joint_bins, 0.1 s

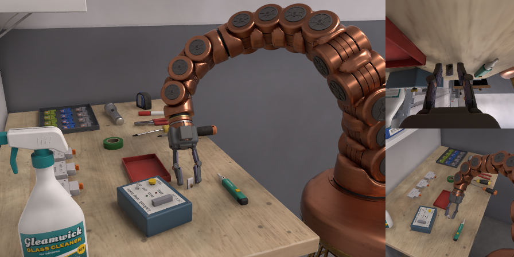R joints -36 10 30 20 -18 26 -116, 463 207 21, -38 48 -79, -78 -63 0, 34. Torso joints 569. Camera 117 972 472, 38 -86 -35, -91 -41 1

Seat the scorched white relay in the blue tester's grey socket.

142 126 127 134 125 120 150 90 128
